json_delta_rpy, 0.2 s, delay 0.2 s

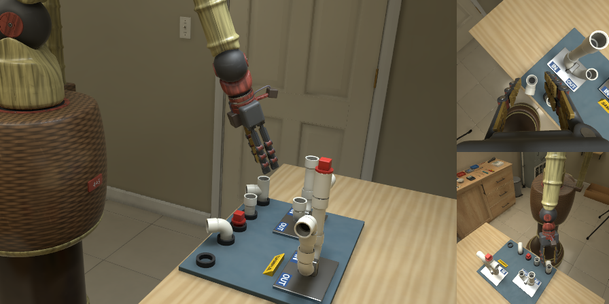R 579 218 144, 30 25 -92, 64 -77 0, 56. Camera 800 -898 585, -26 90 -35, 96 29 4

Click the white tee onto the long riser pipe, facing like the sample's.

{"arm": {"position": {"x": 0.0, "y": 0.0, "z": -1.3}}}
